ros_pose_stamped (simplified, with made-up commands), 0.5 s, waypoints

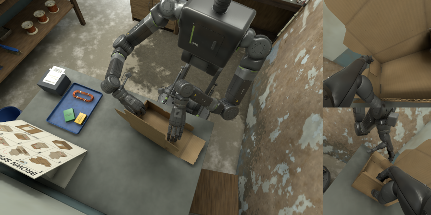R 465 -123 51, 0 26 -97, 3 97 26, 4, tips 16 33 123, 25 52 125, 8 52 123, -10 41 61, -21 40 55. L 448 62 64, 12 4 -99, -93 -35 -12, 96, tips 15 33 109, 21 -127 109, 5 -128 111, -12 -128 108, -30 -121 88. Base. Camera 724 132 900, -37 -19 -91, -53 85 4
right_pose: {position: {x: 0.4649, y: -0.1232, z: 0.0510}, orientation: {x: -0.013, y: -0.991, z: -0.130, w: 0.001}}
right_gripper: {position: 0.0039}
right_thumb: {thumb_x: 0.0159, thumb_y: 0.0331, thumb_z: 0.1232}
right_index: {index_x: 0.0247, index_y: 0.0518, index_z: 0.1246}
right_middle: {middle_x: 0.0080, middle_y: 0.0522, middle_z: 0.1231}
right_ring: {ring_x: -0.0100, ring_y: 0.0407, ring_z: 0.0608}
right_little: {little_x: -0.0209, little_y: 0.0402, little_z: 0.0551}
left_pose: {position: {x: 0.4480, y: 0.0617, z: 0.0642}, orientation: {x: -0.820, y: 0.568, z: -0.036, w: 0.050}}
left_gripper: {position: 0.0960}
left_thumb: {thumb_x: 0.0153, thumb_y: 0.0330, thumb_z: 0.1094}
left_index: {index_x: 0.0214, index_y: -0.1265, index_z: 0.1093}
left_middle: {middle_x: 0.0048, middle_y: -0.1280, middle_z: 0.1111}
left_ring: {ring_x: -0.0125, ring_y: -0.1277, ring_z: 0.1075}
left_little: {little_x: -0.0295, little_y: -0.1211, little_z: 0.0881}
base: {forward: 0.0000, left: 0.0000, turn_left: 0.000}

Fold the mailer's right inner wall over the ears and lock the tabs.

right_pose: {position: {x: 0.4627, y: -0.1227, z: 0.0402}, orientation: {x: -0.013, y: -0.993, z: -0.116, w: 0.008}}
right_gripper: {position: 0.0000}
right_thumb: {thumb_x: 0.0192, thumb_y: 0.0644, thumb_z: 0.1094}
right_index: {index_x: 0.0200, index_y: 0.0374, index_z: 0.1185}
right_middle: {middle_x: 0.0047, middle_y: 0.0385, middle_z: 0.1163}
right_ring: {ring_x: -0.0100, ring_y: 0.0424, ring_z: 0.0563}
right_little: {little_x: -0.0213, little_y: 0.0415, little_z: 0.0519}
left_pose: {position: {x: 0.4480, y: 0.0618, z: 0.0634}, orientation: {x: -0.821, y: 0.568, z: -0.035, w: 0.048}}
left_thumb: {thumb_x: 0.0147, thumb_y: 0.0336, thumb_z: 0.1088}
left_index: {index_x: 0.0214, index_y: -0.1266, index_z: 0.1093}
left_middle: {middle_x: 0.0043, middle_y: -0.1258, middle_z: 0.1116}
left_ring: {ring_x: -0.0124, ring_y: -0.1277, ring_z: 0.1075}
left_little: {little_x: -0.0302, little_y: -0.1226, little_z: 0.0857}
base: {forward: 0.0001, left: 0.0001, turn_left: 0.000}
